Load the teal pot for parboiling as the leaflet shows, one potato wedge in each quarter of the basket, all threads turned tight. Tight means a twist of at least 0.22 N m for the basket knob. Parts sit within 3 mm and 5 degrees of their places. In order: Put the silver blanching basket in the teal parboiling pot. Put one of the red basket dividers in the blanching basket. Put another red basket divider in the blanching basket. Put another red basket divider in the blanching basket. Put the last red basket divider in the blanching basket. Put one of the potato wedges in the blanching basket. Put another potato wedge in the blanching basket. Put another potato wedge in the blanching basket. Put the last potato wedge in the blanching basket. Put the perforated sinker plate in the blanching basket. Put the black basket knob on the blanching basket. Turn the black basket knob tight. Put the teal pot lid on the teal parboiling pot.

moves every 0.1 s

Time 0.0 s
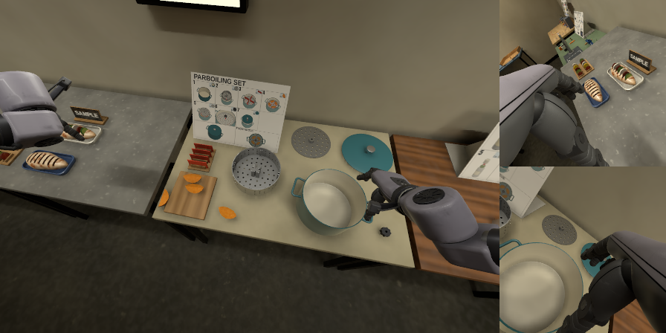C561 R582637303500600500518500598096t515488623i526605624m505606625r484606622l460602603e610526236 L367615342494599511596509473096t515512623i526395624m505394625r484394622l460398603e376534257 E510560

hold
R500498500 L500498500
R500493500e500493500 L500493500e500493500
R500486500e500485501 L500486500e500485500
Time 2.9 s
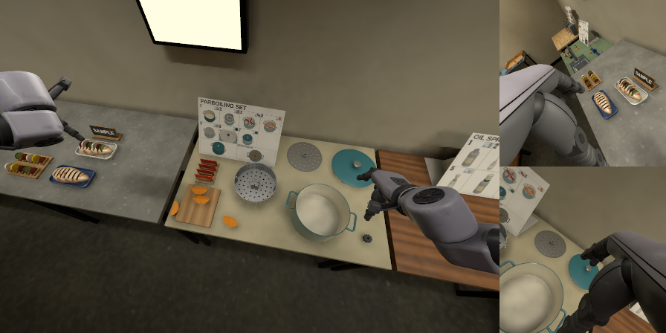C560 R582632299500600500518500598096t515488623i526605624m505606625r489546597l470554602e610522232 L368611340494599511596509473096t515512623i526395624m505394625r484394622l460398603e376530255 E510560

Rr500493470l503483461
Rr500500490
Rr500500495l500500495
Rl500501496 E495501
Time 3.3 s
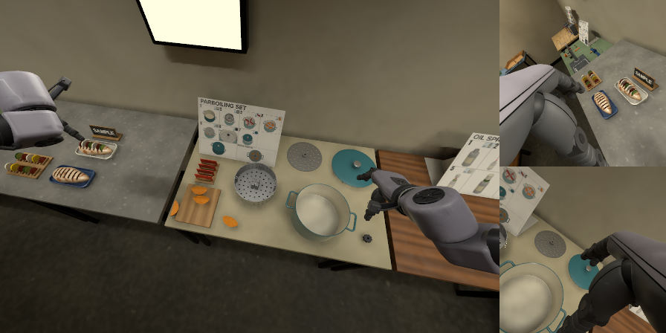C560 R582632299500600500518500598096t515488623i526605624m505606625r489540567l473537563e610522232 L368611340494599511596509473096t515512623i526395624m505394625r484394622l460398603e376530255 E510560

E475503
E443507
E409511
E385515
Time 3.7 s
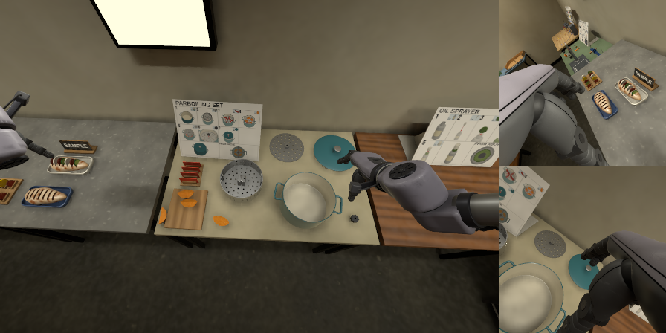C561 R570634315500600500504500600096t515488623i526605624m505606625r489540566l473538560e608524253 L352613325493599510599509487096t515512623i526395624m505394625r484394622l460398603e373532241 E499562

E376516
E384515
E408511
E442507
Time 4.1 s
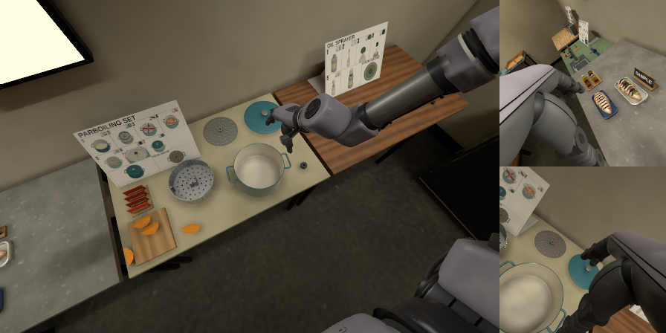C565 R523632340500600500456500590096t515488623i526605624m505606625r489540566l473538560e586521303 L327611243489599505593509536096t515512623i526395624m505394625r484394622l460398603e385529180 E471565

hold
hold
hold
hold
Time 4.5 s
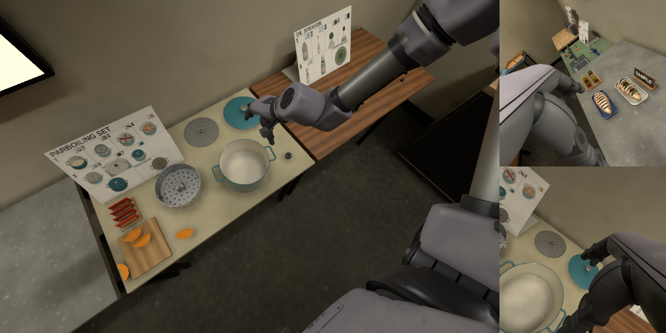C566 R509630342500600500443500582096t515488623i526605624m505606625r489540566l473538560e576519315 L329608218488599503587509549096t515512623i526395624m505394625r484394622l460398603e395527164 E465566

hold
hold
L509507494502500496500
L519515488504500492500
L529522485505501489500
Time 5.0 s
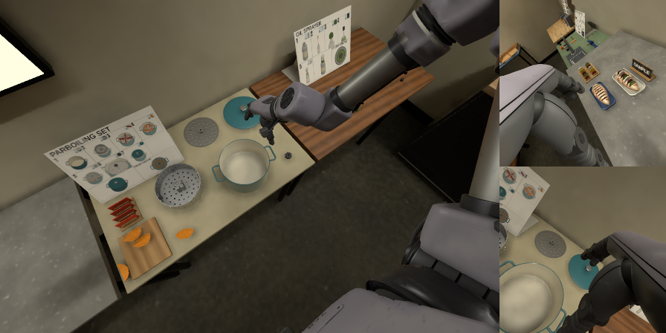C566 R509630342500600500443500582096t515488623i526605624m505606625r489540566l473538560e576519315 L334612215496600507587500549096t515512623i526395624m505394625r484394622l460398603e395531157 E465566

L536524488507502486500
L542523498508504485500
L544520508509507486500
L543514516509509488500
